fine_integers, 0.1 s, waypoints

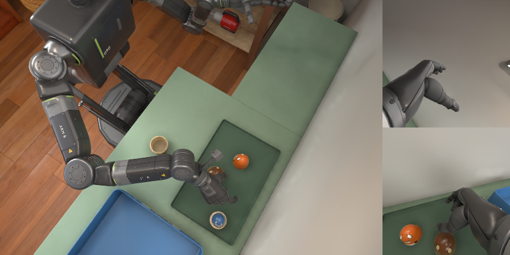R 693 -238 101, 36 46 -81, 78 -62 0, 42, tips 15 8 125, 15 85 126, 6 44 74, -10 40 66, -22 39 59. L 544 210 409, 79 -59 17, -53 -80 -28, 96, tips 15 12 123, 21 -106 124, 4 -106 125, -13 -107 122, -28 -104 102. Base. Camera 620 -380 986, -16 28 -95, 87 49 0
69263,-23829,10054,-24869,-12004,-7973,4163,1527,775,12469,1512,8514,12569,622,4362,7388,-990,4005,6578,-2169,3939,5912,54373,20987,40883,16720,-8389,21890,9600,1503,1197,12309,2111,-10566,12424,396,-10619,12530,-1256,-10690,12154,-2815,-10437,10222,0,0,0

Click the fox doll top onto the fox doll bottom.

68573,-18977,9733,-23841,-13877,-7196,4134,1584,816,12465,1572,8511,12558,623,4351,7322,-993,4012,6527,-2145,3938,5890,54346,20990,40894,16592,-8463,21814,9600,1500,1194,12310,2112,-10562,12425,396,-10616,12531,-1257,-10692,12153,-2815,-10435,10223,-6,19,-2
